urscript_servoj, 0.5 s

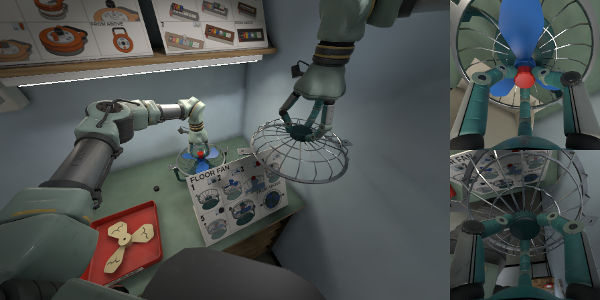R joints 136 21 -116 90 -81 104 -62, 466 -101 1330, 0 -1 -100, -6 -100 1, 41, tips 0 -28 146, 25 14 145, -25 14 145. L joints 95 30 -112 65 -103 89 27, 619 260 1038, 0 0 -100, 93 37 0, 25, tips 0 20 145, 18 -11 145, -18 -10 145. Torso joints 498. Base. Head 13 41. Camera 110 19 1541, 74 17 -66, 22 -98 0
servoj([2.3804, 0.3696, -2.0182, 1.5774, -1.4079, 1.8212, -1.0735]) # right
rq_move(182) # right
set_thumb([0.000, -0.028, 0.146]) # right
set_index([0.025, 0.014, 0.145]) # right
set_middle([-0.025, 0.014, 0.145]) # right
servoj([1.6667, 0.5299, -1.9498, 1.1284, -1.8060, 1.5588, 0.4707]) # left
rq_move(209) # left
set_thumb([0.000, 0.020, 0.145]) # left
set_index([0.018, -0.011, 0.145]) # left
set_middle([-0.018, -0.010, 0.145]) # left
set_torso([0.498])
set_base([0.000, 0.000, 0.0000])
set_head([0.2233, 0.7106])

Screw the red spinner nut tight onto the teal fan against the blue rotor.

servoj([2.3800, 0.3681, -2.0190, 1.5730, -1.4079, 1.8233, -1.0772]) # right
rq_move(209) # right
set_thumb([-0.001, 0.000, 0.132]) # right
set_index([-0.006, -0.004, 0.126]) # right
set_middle([0.008, -0.007, 0.123]) # right
servoj([1.6876, 0.5176, -2.0071, 1.1232, -1.7492, 1.5173, -0.8167]) # left
rq_move(236) # left
set_thumb([0.000, -0.007, 0.129]) # left
set_index([-0.016, 0.010, 0.118]) # left
set_middle([0.017, 0.011, 0.118]) # left
set_base([0.000, 0.000, 0.0002])
set_head([0.2214, 0.7100])
